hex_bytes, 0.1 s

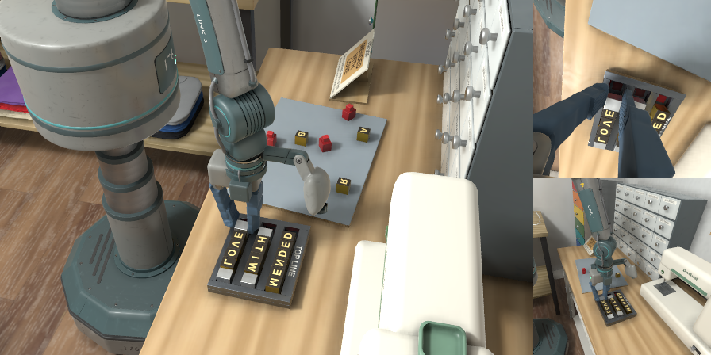R -47 782 684, 1 100 0, 97 -1 -25, 23. Camera 1581, -2 70 71, 100 2 0

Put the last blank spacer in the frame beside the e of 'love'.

800801813800800800FFC
